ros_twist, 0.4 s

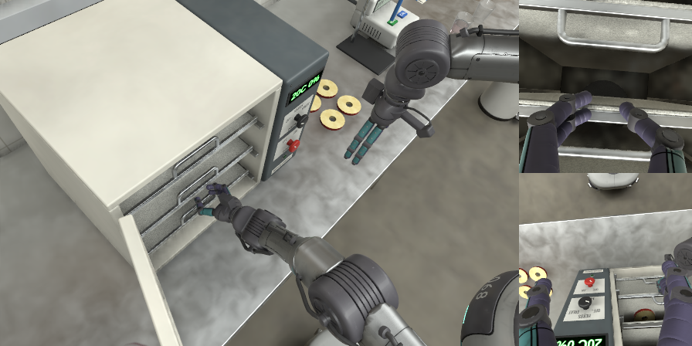R 377 -91 223, 0 0 -100, 0 100 0, 83, tips 0 -50 96, 8 49 97, -8 49 97. L 572 87 -1, 89 -1 -46, 1 100 0, 22, tips 0 17 96, 8 -16 97, -8 -16 96. Camera 298 329 679, 29 -45 -84, -72 -68 11

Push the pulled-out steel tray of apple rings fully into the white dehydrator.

right_twist: {linear: {x: -0.001, y: 0.000, z: 0.000}, angular: {x: 0.00, y: 0.00, z: 0.00}}
right_gripper: {position: 0.083}
right_thumb: {thumb_x: 0.000, thumb_y: 0.000, thumb_z: 0.000}
right_index: {index_x: 0.000, index_y: 0.000, index_z: 0.000}
right_middle: {middle_x: 0.000, middle_y: 0.000, middle_z: 0.000}
left_twist: {linear: {x: 0.005, y: -0.002, z: 0.001}, angular: {x: 0.00, y: 0.00, z: 0.00}}
left_gripper: {position: 0.022}
left_thumb: {thumb_x: 0.000, thumb_y: 0.000, thumb_z: 0.000}
left_index: {index_x: 0.000, index_y: 0.000, index_z: 0.000}
left_middle: {middle_x: 0.000, middle_y: 0.000, middle_z: 0.000}
